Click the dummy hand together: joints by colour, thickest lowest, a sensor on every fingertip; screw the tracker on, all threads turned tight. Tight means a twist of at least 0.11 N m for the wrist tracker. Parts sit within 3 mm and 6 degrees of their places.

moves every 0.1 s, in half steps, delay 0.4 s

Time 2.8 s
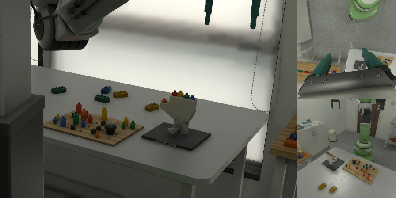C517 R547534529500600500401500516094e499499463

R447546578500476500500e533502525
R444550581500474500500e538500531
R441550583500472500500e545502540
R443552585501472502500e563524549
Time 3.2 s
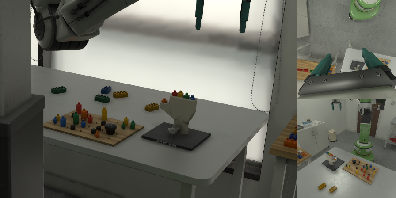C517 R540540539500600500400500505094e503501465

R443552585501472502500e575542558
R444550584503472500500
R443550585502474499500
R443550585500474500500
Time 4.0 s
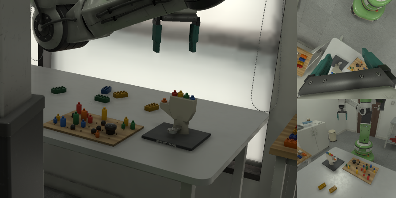C517 R517562575500600500406500466094e527507490

R443550585502474499500
R443550585503474500500
R444550584501472502500
R444550584500472500500
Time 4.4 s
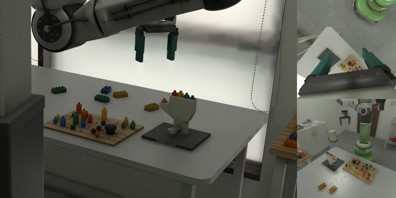C517 R505573592500600499415500447094e536509513

R444550584502474499500e496530619
R443550585502474499500e489530614
R444550584501472502500e481536610
R447548581501474502500
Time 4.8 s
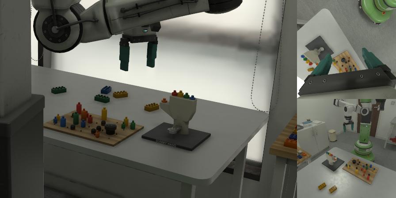C517 R493584610500600499427499432094e540516539

R454542570502478499500
R461534560502482499500
R471526544500486500500
R481518531501490502500
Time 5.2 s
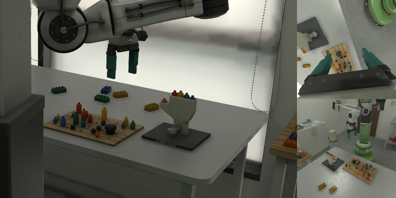C517 R481594628500600499442499419094e536523563

R491508515
hold
R500498500
hold
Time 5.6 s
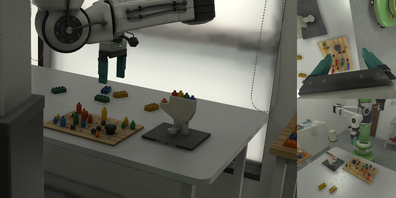C517 R474601638500600499451499413094e531528575

hold
B502500500
B508501500
B516502500
B523503500
B529503500
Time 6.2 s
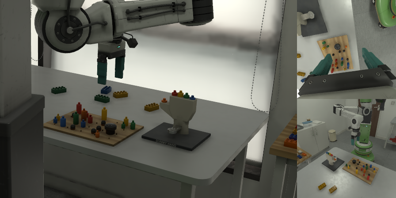C517 R474601638500600500451500413094e531529575

B532503500
B533503500
B531504500
B527503500
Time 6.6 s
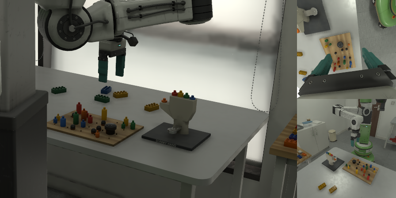C517 R474601648500600500451500413094e532529585

B522502500
B514502500
B506501500
R499498498
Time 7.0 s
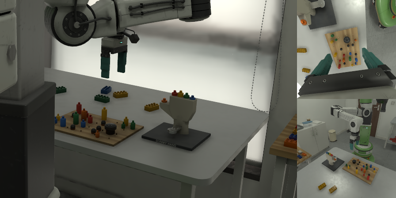C517 R475601662500600500451500413094e532529598

hold
hold
hold
hold
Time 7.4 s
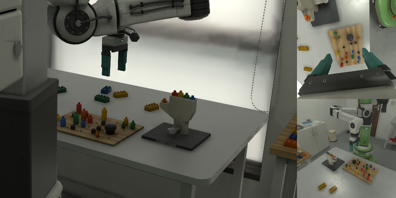C517 R475601665500600500451500413094e533529602

R488516510500500500460
R475534520500500500460
R459554533500500500460
R450566543
R442576549e453550569
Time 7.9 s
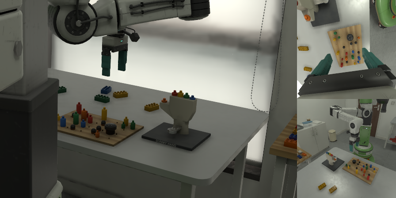C517 R474602666500600500451500413094e532529603

R439580552502500499460
R439582552502500499460
R439582552500500500460
R447572545e441548550
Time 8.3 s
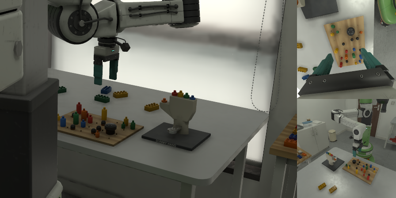C517 R465615674500600499451499413079e525539615

R455562539e449538539
R465546530503500500500e460530527
R475532520
R486516511
